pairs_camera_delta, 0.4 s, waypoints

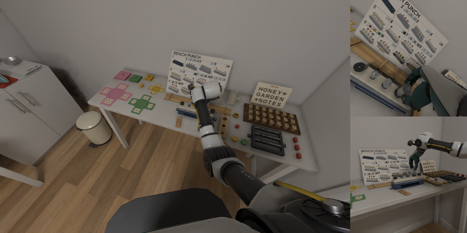R 189 -82 831, 2 62 79, 34 -74 58, 26, tips 15 25 124, 24 65 125, 6 66 125, -10 43 56, -22 42 50. Base. Camera 1517, 0 -64 -77

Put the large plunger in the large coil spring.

position x=+2 y=+8 z=+9 rotation rx=-1.0 ry=-1.3 rz=+1.7 grip=-14 thumb thumb_x=+2 thumb_y=+21 thumb_z=-6 index index_x=-2 index_y=-12 index_z=-4 middle middle_x=+0 middle_y=-9 middle_z=-3 ring ring_x=+0 ring_y=+0 ring_z=+0 little little_x=+1 little_y=-1 little_z=+0 | base forward=+0 left=+0 turn_left=+0.0
